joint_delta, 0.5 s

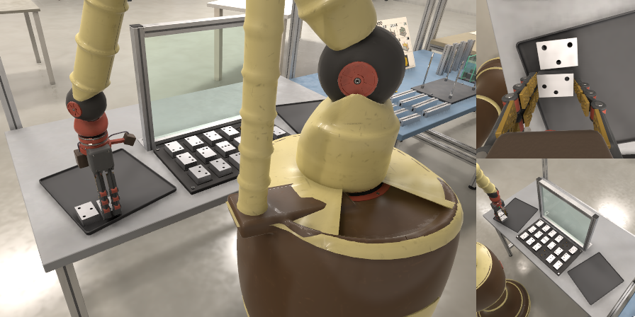R joints -53 32 42 83 -1 23 -53, 367 437 36, 0 0 -100, 96 27 0, 60. Torso joints 358. Base. Camera -433 364 648, 80 -28 -54, -31 -95 4

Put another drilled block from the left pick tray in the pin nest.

R500465492521500522500490 B500500500
